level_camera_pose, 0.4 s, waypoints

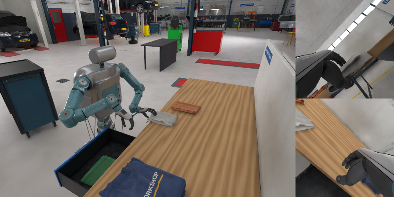R -157 690 937, 0 100 0, 88 0 -48, 36, tips 15 21 125, 21 72 125, 4 73 125. L 22 827 1259, 73 57 -37, -51 82 27, 57, tips 15 -17 124, 21 -88 125, 4 -90 125. Base. Camera 1623, -1 45 89, 100 3 0
R461672484500600500588500452036t500500500i500500500m500500500 L505707565573557463449582527057t500500500i500500500m500500500 B500500500

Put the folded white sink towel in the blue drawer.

Rt500499500 L506704564573557463449582527054t500495500
